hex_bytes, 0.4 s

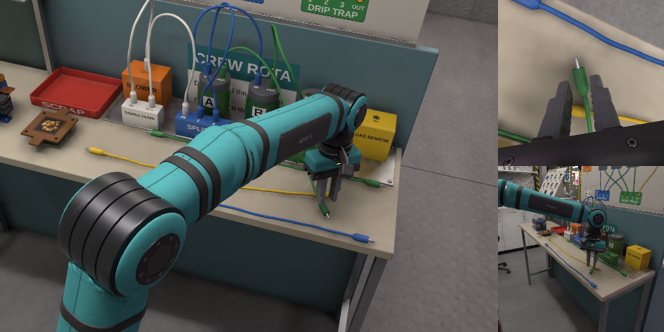R 229 808 814, 4 99 -10, -93 0 -36, 20. Camera 860, 5 67 74, 100 -7 0

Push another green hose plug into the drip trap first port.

7AC7F98BC7FE876803D0D
